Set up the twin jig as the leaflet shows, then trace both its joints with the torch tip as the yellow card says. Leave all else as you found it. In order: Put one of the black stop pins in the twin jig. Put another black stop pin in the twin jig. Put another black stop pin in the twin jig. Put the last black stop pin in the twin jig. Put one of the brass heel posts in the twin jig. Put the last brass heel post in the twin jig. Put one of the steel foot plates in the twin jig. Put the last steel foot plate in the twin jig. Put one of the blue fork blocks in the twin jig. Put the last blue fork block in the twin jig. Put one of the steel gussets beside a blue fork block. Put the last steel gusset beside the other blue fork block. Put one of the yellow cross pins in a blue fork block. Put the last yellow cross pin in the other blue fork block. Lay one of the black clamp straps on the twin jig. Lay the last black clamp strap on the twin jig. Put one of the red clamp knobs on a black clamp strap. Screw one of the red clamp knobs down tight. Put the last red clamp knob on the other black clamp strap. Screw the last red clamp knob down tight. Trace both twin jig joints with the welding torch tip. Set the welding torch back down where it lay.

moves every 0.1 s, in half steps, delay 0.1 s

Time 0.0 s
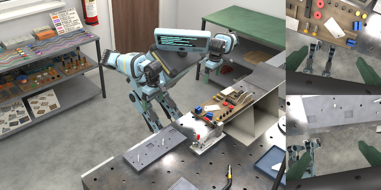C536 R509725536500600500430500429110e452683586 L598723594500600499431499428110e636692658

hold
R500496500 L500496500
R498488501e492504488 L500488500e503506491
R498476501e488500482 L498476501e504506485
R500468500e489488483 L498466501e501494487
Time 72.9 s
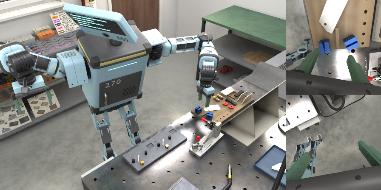C536 R387676474500600500412500453110e342643533 L588753578500600499539499408064e593692652

L573500574500490500500
L572504572500490500500
L572508572500488500500e472492552
L572512572502488499500
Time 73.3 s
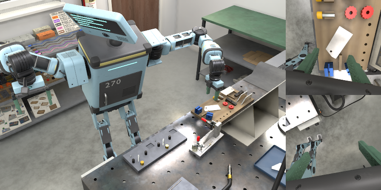C536 R387676474500600500412500453110e342643533 L604754594500600499546499411064e587687667

L573514574502490499500
L572514575500490500500
L573516574500488500500
L573516574501488497500
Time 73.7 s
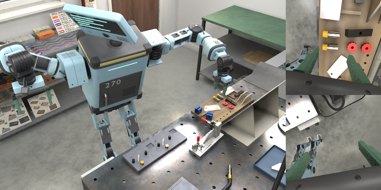C536 R387676473500600500412500453110e342643533 L619757611500600499553500415064e581686675

L573514574501490497500e490504514
L570518569500490500500
L561524563500490500500
L541530543
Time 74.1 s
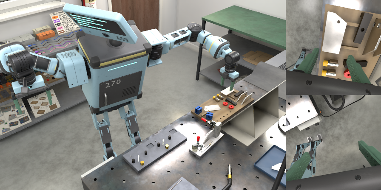C536 R387676474500600500412500453110e342643533 L635761627500600499560499420064e580686677

L519532518
L505522504
L500508500
hold
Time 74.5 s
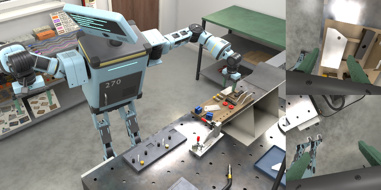C536 R387676473500600500412500453110e342643533 L639766631501600500561499421064e581686676

hold
L500516500500498500500
L500530500
L500528500
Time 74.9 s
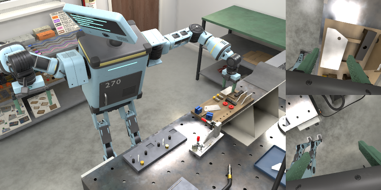C536 R387676474500600500412500453110e342643533 L639769631501600500561499421064e581686676

L500518500500500500460
L500508500500500500460
L500502500500500500460
L500500500500500500490
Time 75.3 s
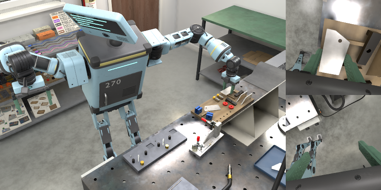C536 R387676473500600500412500453110e342643533 L639772631501600500561499421050e582687674

L500496500500500500490
L499480498500500500490
L495460496500502500500
L483450485500512500500
L466450470500526500500
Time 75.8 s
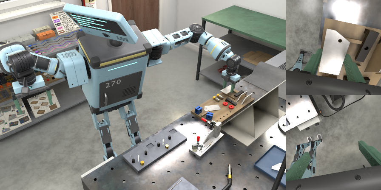C536 R387676473500600500412500453110e342643533 L638768631501600500561500421050e581686676

L444460453500542500500
L427472438500554500500e494502509
L420478431500560500500e498506504
L419480429500560500500
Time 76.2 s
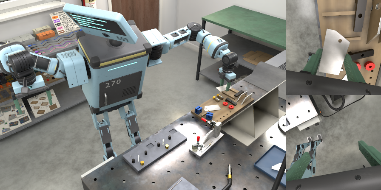C536 R387676474500600500412500453110e342642533 L627759621501600500535500406050e579685678

L420482431501558502500
L421480432499556503500
L422486434498558501500
L422494434500558500500
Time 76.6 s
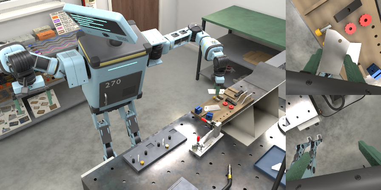C536 R387676473500600500412500453110e342642533 L608755603501600499485500401050e582686674

L420496431500560500500
L417496430500562500500
L417496430501560502500
L419496429501560502500
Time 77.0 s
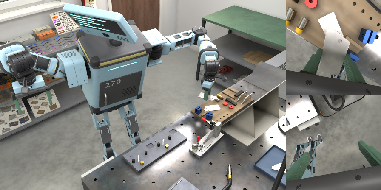C536 R387676473500600500412500453110e342642533 L592754590501600499447500415050e587688666

L418496427500560500500
L417494430500560500500e528518409
L416494429498562501500e523516401
L419494429498562501500e516516395
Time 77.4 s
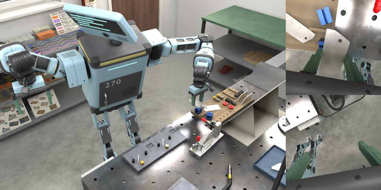C536 R387676474500600500412500453110e342642533 L574753574501600500415501448050e594693648

L417498430500560500500e510518390
L417496430500560500500e501514384
L420496431500558500500e493512385
L423502436500556500500e484512390
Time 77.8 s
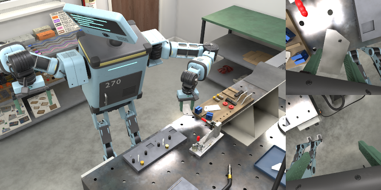C536 R387676473500600500412500453110e342642533 L556753558501600499400501492050e597696623

L422506434498558501500e475514394
L420510431498560501500e465514391
L420512431500560500500e458512394
L418516432500560500500e451510398
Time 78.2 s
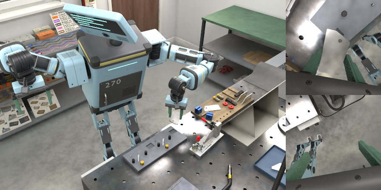C536 R387676474500600500412500453110e342642533 L539754543500600499407501536050e592699599

L422516434498560501500
L433522444498556501500
L456538462500534500500
L477552480500512500500
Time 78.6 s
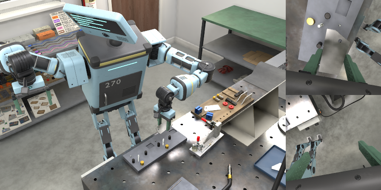C536 R387676473500600500412500453110e342642533 L523758528500600500432500573050e581702579

L493552493
L499540498
L501522502
hold
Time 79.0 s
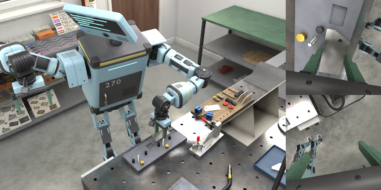C536 R387676473500600500412500453110e342642533 L520769525500600500436500577050e578708576

hold
hold
L502500499
L504504495
L506508494
